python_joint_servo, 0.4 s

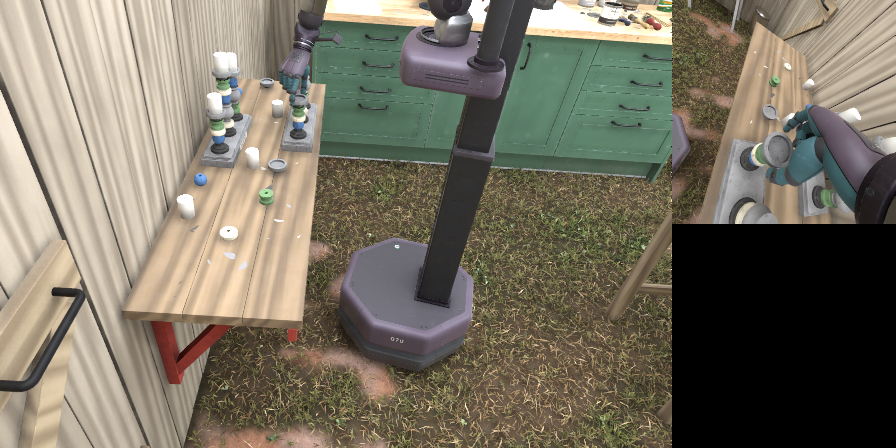R joints -11 59 -27 106 -98 -61 23, 460 36 973, 1 0 -100, 13 99 0, 43, tips 15 7 124, 15 86 126, 7 43 74, -10 40 66, -22 40 59. Torso joints 889. Base. Camera 32 1362 1625, 16 -75 -64, -97 -25 6
arm.servo_j([-0.198, 1.028, -0.479, 1.842, -1.703, -1.066, 0.394])
arm.gripper.move(0.043)
arm.move_thumb(0.015, 0.007, 0.124)
arm.move_index(0.015, 0.086, 0.126)
arm.move_middle(0.007, 0.043, 0.074)
arm.move_ring(-0.010, 0.040, 0.066)
arm.move_little(-0.022, 0.040, 0.059)
torso.move(0.889)
base.move(0.000, 0.000, 0.000)

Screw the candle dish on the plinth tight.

arm.servo_j([-0.305, 1.145, -0.523, 1.513, -2.294, -1.343, 0.063])
arm.move_thumb(0.015, 0.006, 0.124)
arm.move_index(0.016, 0.087, 0.125)
arm.move_middle(0.007, 0.043, 0.073)
